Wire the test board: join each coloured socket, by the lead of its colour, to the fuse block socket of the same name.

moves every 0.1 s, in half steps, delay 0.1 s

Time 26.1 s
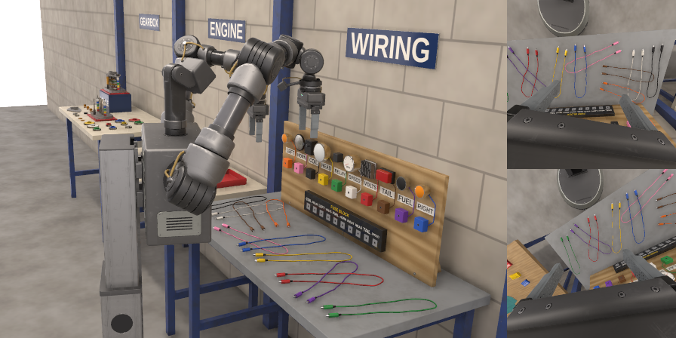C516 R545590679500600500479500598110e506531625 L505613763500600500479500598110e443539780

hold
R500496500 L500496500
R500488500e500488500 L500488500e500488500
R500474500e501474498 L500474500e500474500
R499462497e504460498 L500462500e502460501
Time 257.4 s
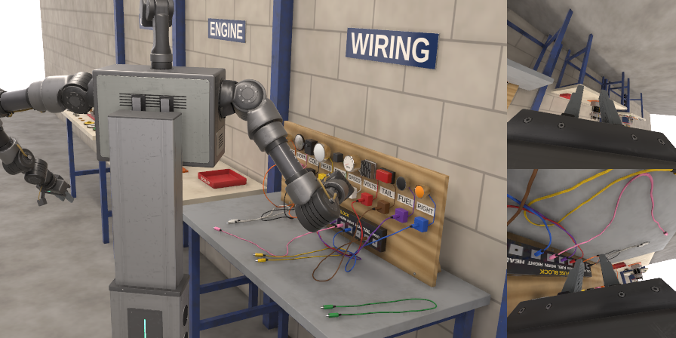C516 R559681738490571570401500486030e550634631 L325681772527570566407500537030e279581705

hold
hold
R489498498500498500500
R478500510500494500500
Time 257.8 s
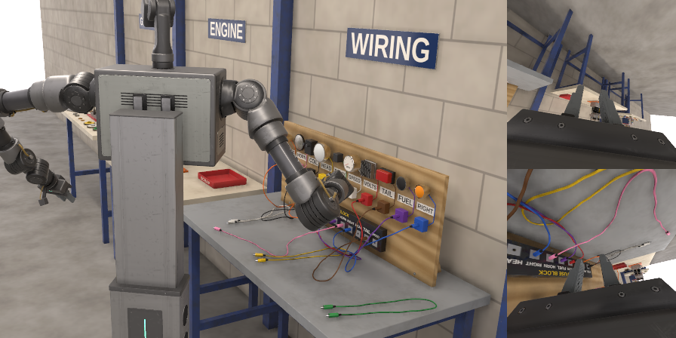C516 R559682740490571570401500486030e550634632 L325682774527571566407500538030e279581706

R456502527498490499500
R436504536498484499500
R414506542498480499500
R403508545498476499500
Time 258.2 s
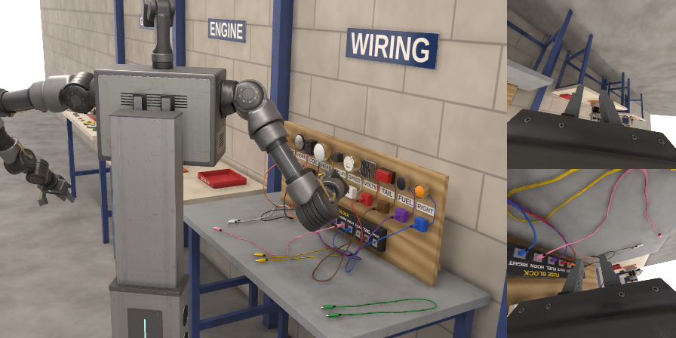C516 R551682744486572568402500480030e550636635 L325682774527571566407500537030e279581706

R396510550497476501500
R395514551497476501500
R395518551497476501500
R396520550498474499500e471536576
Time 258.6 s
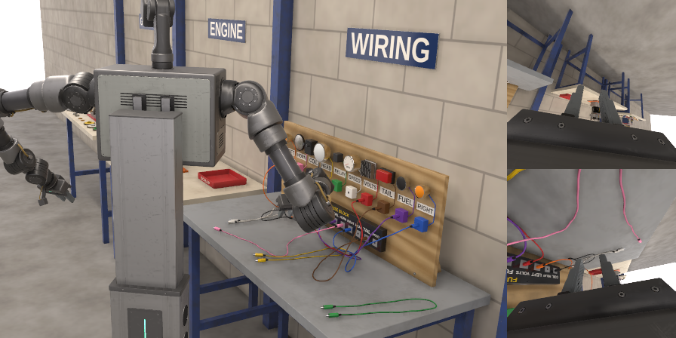C516 R531684753476573564406500465030e548642647 L325682774527570566407500537030e279581706

R396520550497474498500e464534579
R396522550497474498500
R399524549498476499500
R399528549498476499500
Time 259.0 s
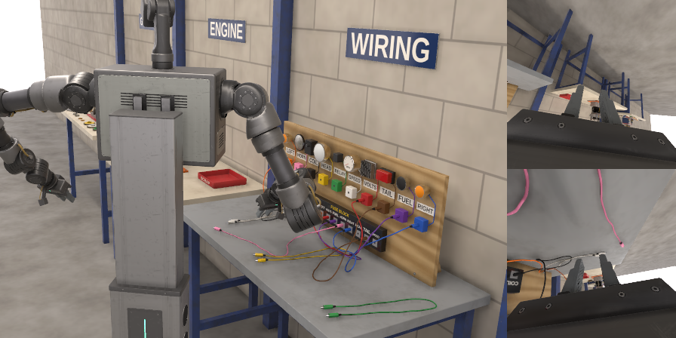C516 R511688763466574558414500449030e542648663 L325682774527570566407500537030e279581706

R399526549498476499500
R400526550497476498500
R401528548498476499500
R404530547498478499500
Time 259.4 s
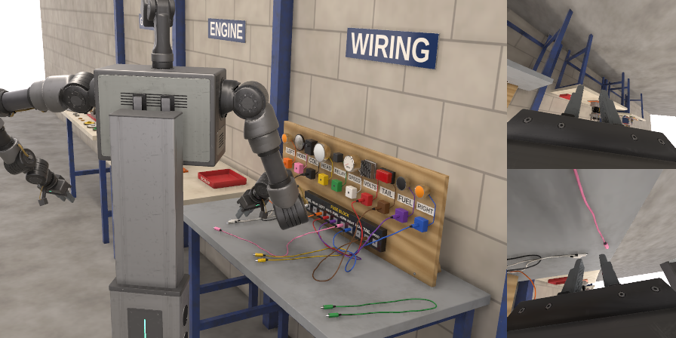C516 R491694773458575550424500435030e533652678 L325682774527571566407500537030e279581706

R414530542498480499500
R428526534499482497500
R449522523499488497500
R468516514498492499500
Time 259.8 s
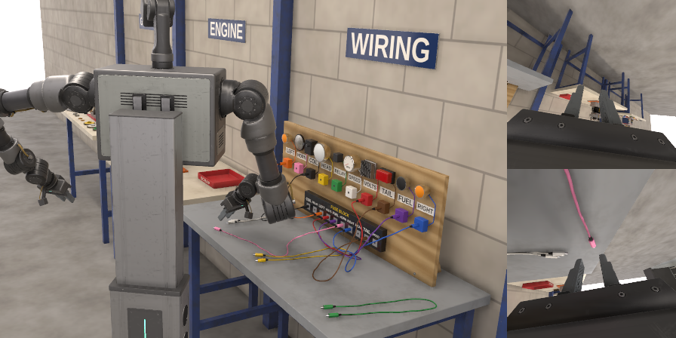C516 R473699782452576543434500425030e524653692 L325682774527571566407500537030e279581706

R484508507
Re490502501
hold
hold
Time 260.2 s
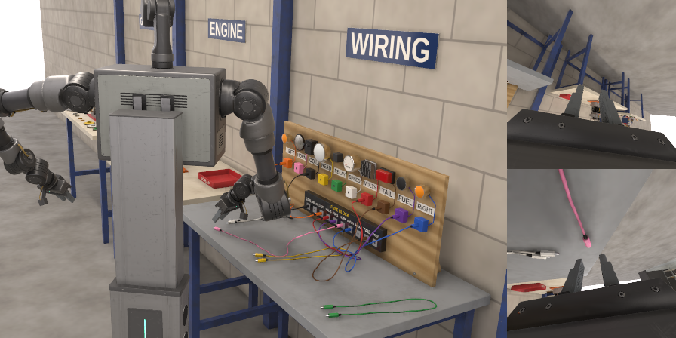C516 R469702784451577541437500423030e521653695 L325682774527571566407500537030e279581706

hold
hold
R502506501
R502516501
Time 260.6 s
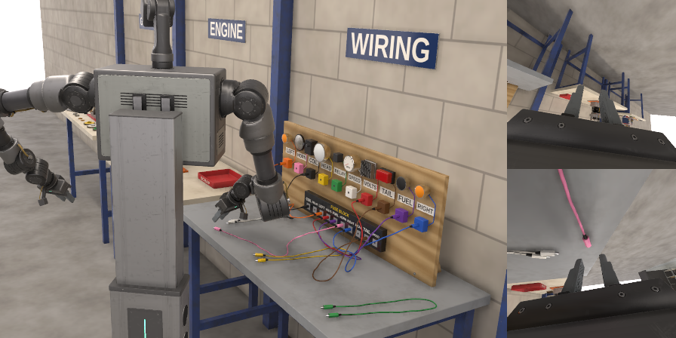C516 R469702784451577541436500423030e520653695 L325682774527570566407500537030e279581706

R501528503
R501538503500502500500
R502538504
R502536501
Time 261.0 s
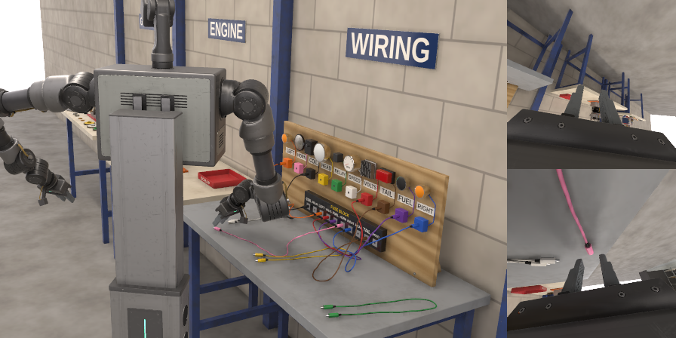C516 R469707785451577541436500423030e520653695 L325682774527570566407500537030e279581706

R502526501
R500516500
R500506500
R500502500
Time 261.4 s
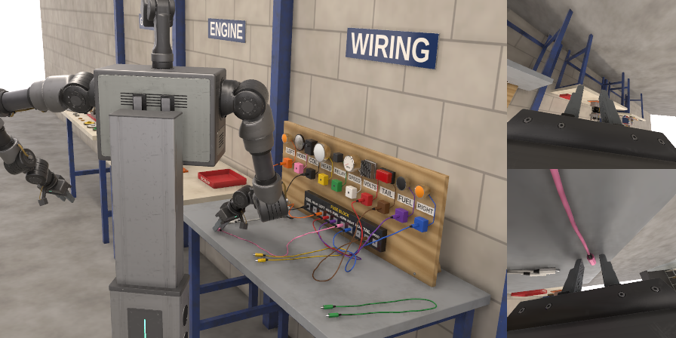C516 R469712785451577541436500423030e519653695 L325682774527570566407500537030e279581706

hold
hold
R500500500502500501470
hold
R501500498500500500500
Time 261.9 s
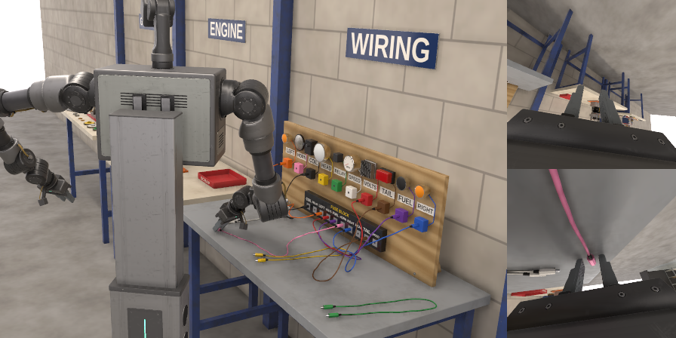C516 R469712785451576542436500423020e519654695 L325682774527570566407500537030e279581706

hold
hold
hold
R502492501
R502480501
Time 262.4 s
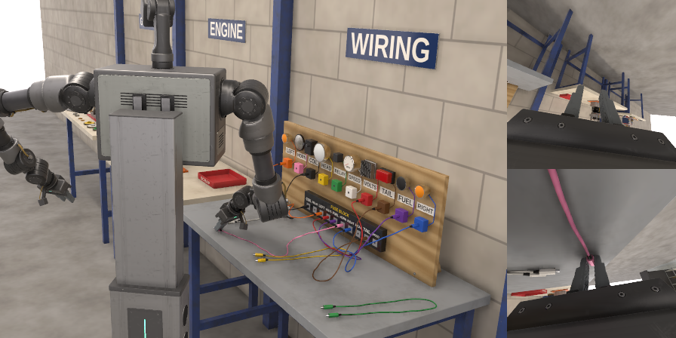C516 R469712785451576541436500423011e519654694 L325682774527570566407500537030e279581706

R503464502500504500500
R509452505500508500500
R516444512500514500500
R526440523500522500500
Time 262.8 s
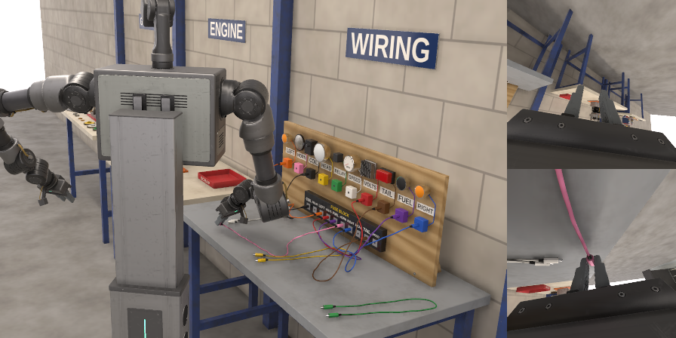C516 R470705785452576543433500426011e520654694 L325682774527570566407500537030e279581706

R535442530500530500500
R542448535499536502500
R547452538500540500500
R548454540500542500500
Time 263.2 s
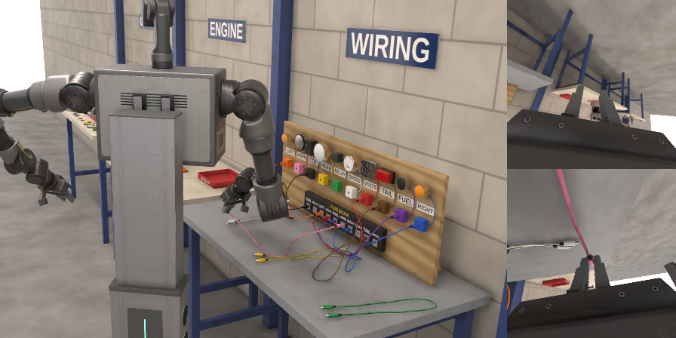C516 R478694791462577552419500441011e520654694 L325682774527570566407500537030e279581706

R546458539500542500500
R546458539502540501500
R549460539500540500500
R549460539500542500500
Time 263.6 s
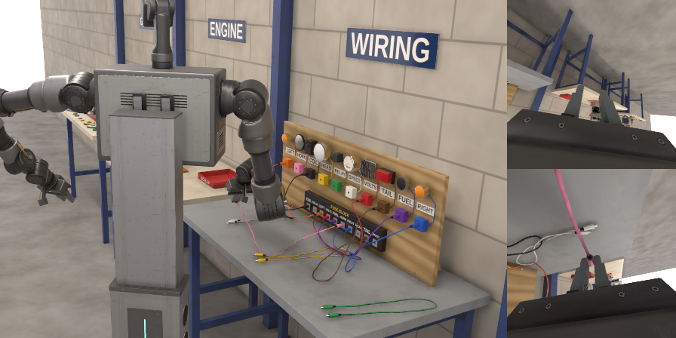C516 R487685799478576561406500466011e518654695 L325682774527570566407500537030e279581706

R549462539501542498500
R547464538501542498500
R549466539501542498500
R549466539500542500500
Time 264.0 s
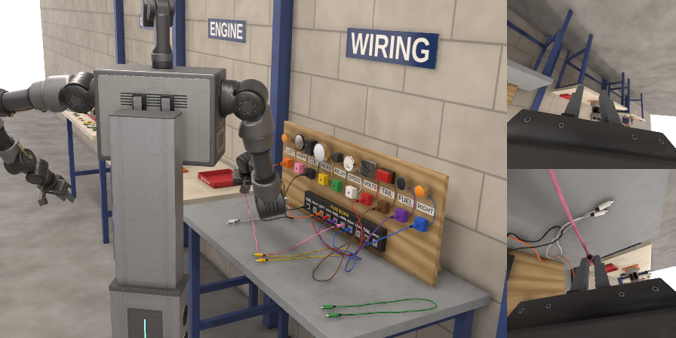C516 R496678807496577564400500494011e518653699 L325682774527570566407500537030e279581706

R549470539500540500500
R551470540500542500500
R549472539500542500500
R549474539500542500500
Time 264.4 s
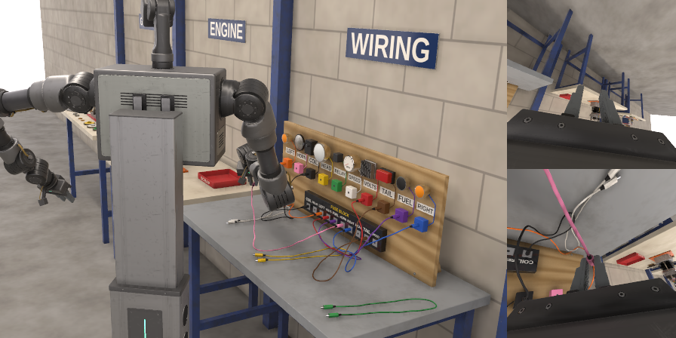C516 R506672814514577563402500522011e524648707 L325682774527570566407500537030e279581706

R547476538500540500500
R549476539500540500500
R547480538500540500500
R547482538500542500500
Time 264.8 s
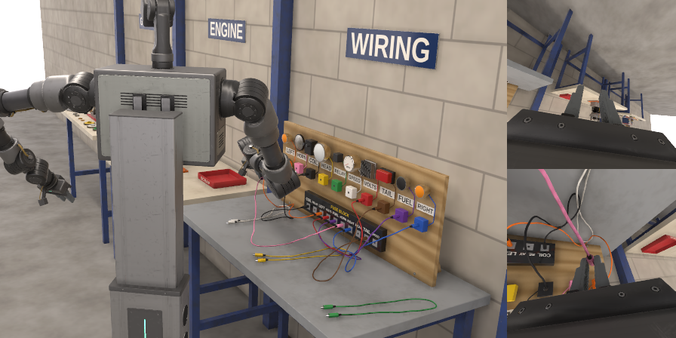C516 R516668822530577557412499548011e529640719 L325682774527570566407500537030e279581706

R547484538500542500500
R547484538500542500500
R546488537500540500500
R547490538500540500500
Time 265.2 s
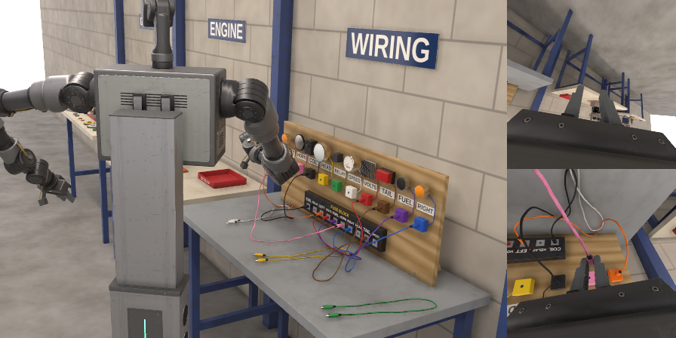C516 R525665829545577546429500571011e528631731 L325682774527571566407500537030e279581706

R551492540500536500500
R553496543500532500500
R553502541500522500500
R547504538500514500500
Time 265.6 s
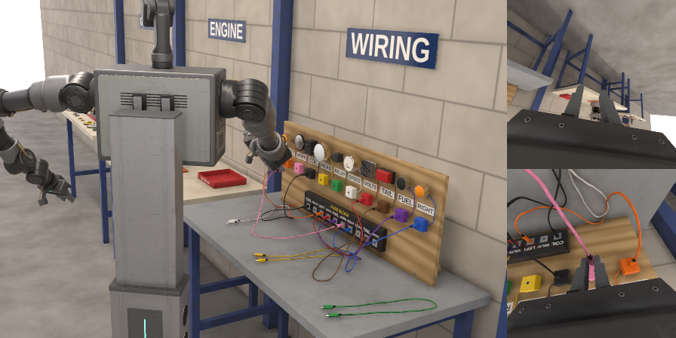C516 R535664838555577533448500586011e522622742 L325682774527571566407500537030e279581706

R535504528500506500500
R521504520
R510504511
hold
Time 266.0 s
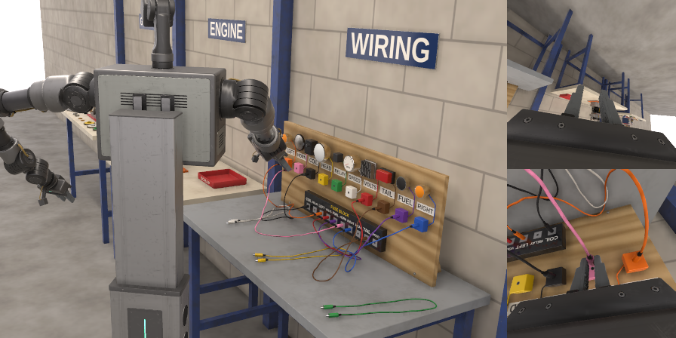C516 R542665843556577531452500588011e517615749 L325682774527571566407500537030e279581706

hold
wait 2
R505498499
R511494497501500498500
R517494499
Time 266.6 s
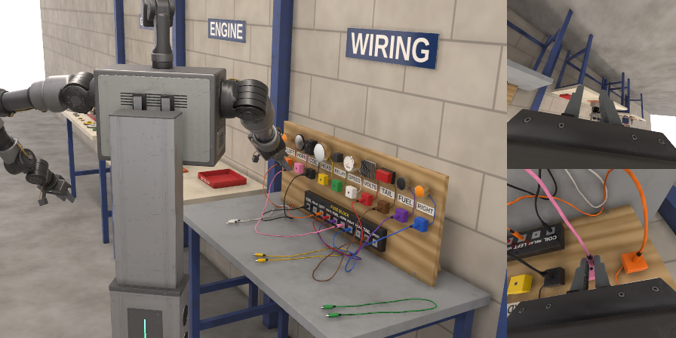C516 R542665843556577531452500588011e517614750 L325682774527570566407500537030e279581706

R521494501
R522496506
R521498508
R520498510
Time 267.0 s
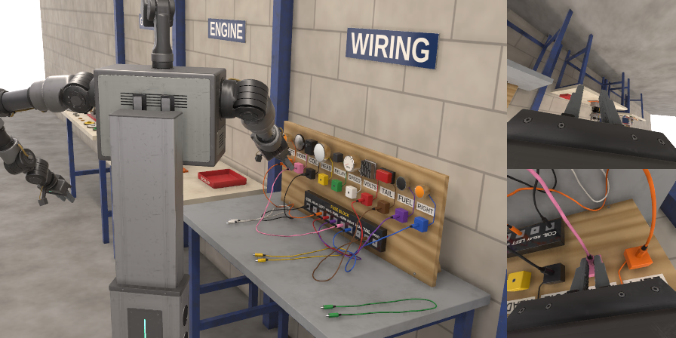C516 R545664843557576531452500588011e519614749 L325682774527570566407500537030e279581706

R522498511
R524496514
R522496513
R522496513
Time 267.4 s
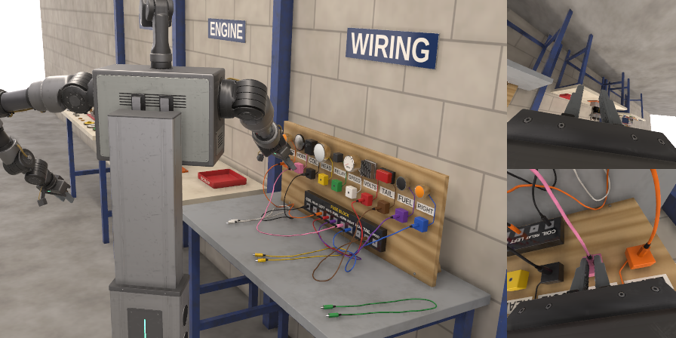C516 R547664844556577530452501588011e518611751 L325682774527570566407500537030e279581705

hold
R523498512
L507500504
hold
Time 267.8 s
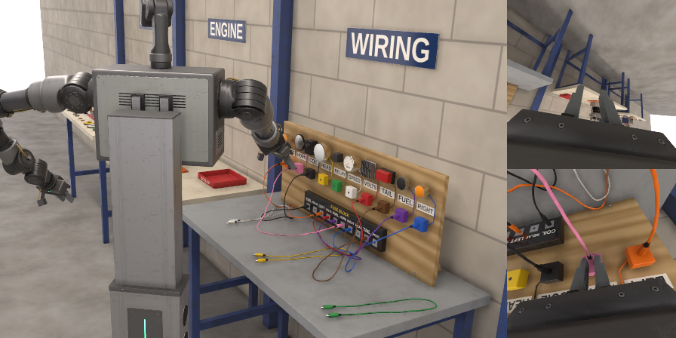C516 R547663844555578530452501588012e517610752 L324682773527570566407500537030e279581705

R522500511 L505498503
R514500508
R503502502
R497502498
